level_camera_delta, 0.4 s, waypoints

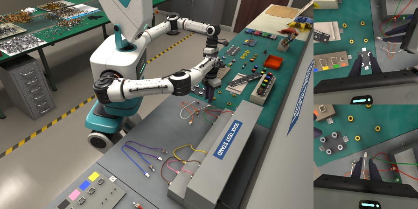R 316 753 942, 12 99 6, 42 0 -91, 24. L 335 683 1097, 2 96 -26, -56 -21 -80, 28. Base. Camera 820, 1 65 76, 100 -2 0

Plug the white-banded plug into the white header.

R500522503500494499500 L500500500500500500500 B500500500
